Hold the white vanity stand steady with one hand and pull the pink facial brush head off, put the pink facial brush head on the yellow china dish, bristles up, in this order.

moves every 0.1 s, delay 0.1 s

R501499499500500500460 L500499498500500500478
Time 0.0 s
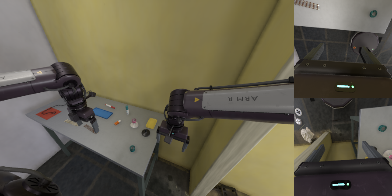C533 R530615320500600500408500539110e574513264 L426602335500600500592500461110e389525271

R498497503502504501460 L503498502500502499500e504496504
R493494509505509503460 L506496508500506497500e509488506
R488491517508516507460 L511493515500510494500e514482509
R483488524510522510460 L515491521500513491500e519478512
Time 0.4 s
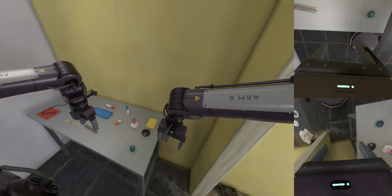C533 R528613323497600505412495547084e575513264 L428601338503600499590497456088e391523272

R479485528511525512469 L518490527500516490500e520482517
R477483532512528514500 L518489529501517489500e518490522
R476482533511529517500 L519488530502518488500
R476481533511528519500 L519487530503518488500
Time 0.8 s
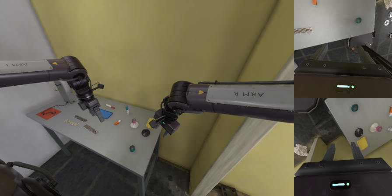C533 R518607336484595525440470575046e579517265 L435597350518598497575484436088e398516278

R476481533510527521500 L519487530504517488500
R476481532509526522500 L520487530504517488500
R477480532507525524500 L520488530505517488500
R477480532506524526500 L519488530506517487500
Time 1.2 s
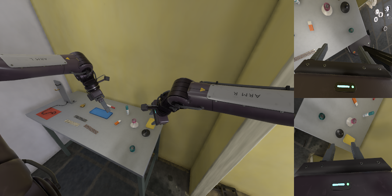C533 R507598351470583547488448584046e583525269 L444592364535594494551476417088e406514288

R477480533506523527500 L519487529506516487500
R476480532505522528500 L519487529507516487500
R477479531504520529500 L519487530508515487500
R477479531504518530500 L519487530509515487500
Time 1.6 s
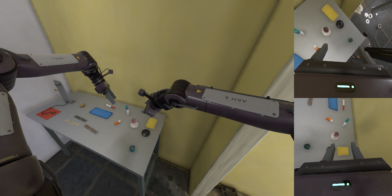C533 R496590366458564565539448576046e584535273 L452587378551586492523477405088e413516298

R476479531503516531500 L520486530509515487500
R477479530502514532500 L519486530510514487500
R478480528502511531500 L518487528510512488500
R481481524502509528500 L515489524509510489500
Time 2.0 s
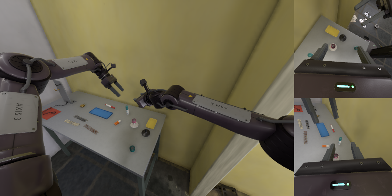C533 R486581380450540577575474562046e580547277 L460581392564576490497489401088e421523308

R485484518501506523500 L512491518507508491500
R489489512501504517500 L509493512506506493500
R494493506501502510500 L506495506504503496500
L503497500
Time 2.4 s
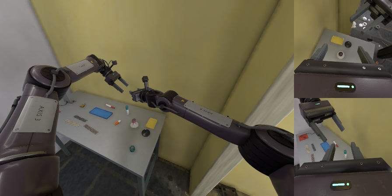C533 R480576388447524582584499554046e575557280 L464578400572569489485499401088e427532315

hold
hold
R500499498
hold
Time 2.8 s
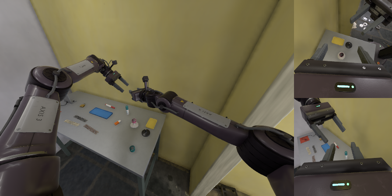C533 R480575389447523582584500554046e574559280 L465578401572569489485500401088e427533316

R500499498
R500498497 L501498495
R500498496 L501498494
hold
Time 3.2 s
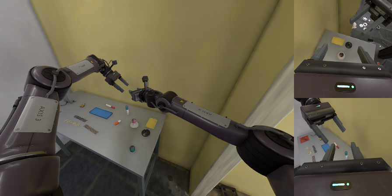C533 R480575388447523582584500554046e574558280 L465578400572569489485500401088e427533315

hold
hold
hold
R501501498 L501501497
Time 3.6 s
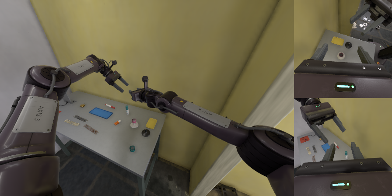C533 R480575388447523582584500554046e574558280 L465578400572569489485500401088e426533315

R501504498e497505501 L501504497e502511503
R501508498e496510501 L501508497e503517503
R501512498e496515501 L501512497e504520504
R500516498e496519501 L501516497e504523504
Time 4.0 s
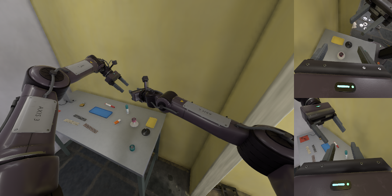C533 R480575388447523582584500554046e574557280 L465578400572569489485500401088e426532315

R501521498e496523501 L501520497e504527504
R501524498e497525501 L501524497e504529504
R501526499e497526501 L501526497e503529504
R501526498e496526501 L501526497e503529504
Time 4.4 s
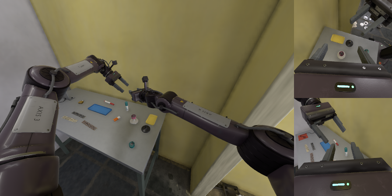C533 R480576388447523582584500554046e574557280 L465578400572569489485500401088e426531315

R500523498e497525501 L500523497e503528504
R500522498e497524501 L500522497e504528504
R501521498e497523501 L501521497e504527504
R501521498e497523501 L501520497e504527504
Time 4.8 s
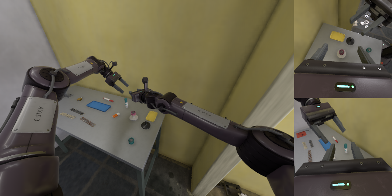C533 R480577388447523582584500554046e574558280 L465580400572569489485500401088e426532315

R501521498e497523501 L501520497e504527504
R501521498e497524501 L501521497e504527504
R500521498e497524501 L501521498e504528504
R500521498e496523501 L501521498e504528504
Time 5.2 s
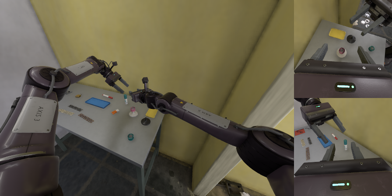C533 R480577388447523582584500554046e574558280 L465579400572569489485500401088e426532316

R501521499e497523501 L500521497e504527504
R501521499e497523501 L500521497e503527503
R501521498e497523501 L501520497e503527503
R500520498e497523501 L501520497e504527504
